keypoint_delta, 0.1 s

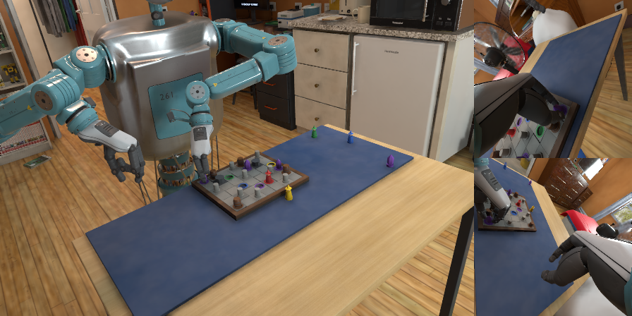R -280 394 688, 0 100 0, 96 0 -28, 12, tips 15 28 124, 15 67 126, 7 43 74. L -147 516 869, 0 100 0, -11 0 99, 7, tips 16 -30 125, 16 -59 126, 6 -45 65. Base. Camera 1341, -5 48 88, 99 11 0

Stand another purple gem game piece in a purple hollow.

R500500500496500501504500499t500500500i500500500m500500500 L500500500499500507501500493t500506499i499492499m500500502
